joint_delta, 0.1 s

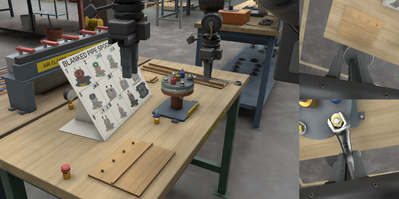R joints 98 21 -113 127 -69 -5 11, 393 -156 150, -1 0 -100, 5 -100 0, 17. L joints 131 47 -123 127 -74 21 -7, 426 329 318, 0 0 -100, 16 -99 0, 24. Torso joints 815. Base. Camera 71 857 541, 45 -79 -42, -87 -50 0

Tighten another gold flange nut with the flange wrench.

R497484508493496504600483 L501501500501500500501500 B500500500
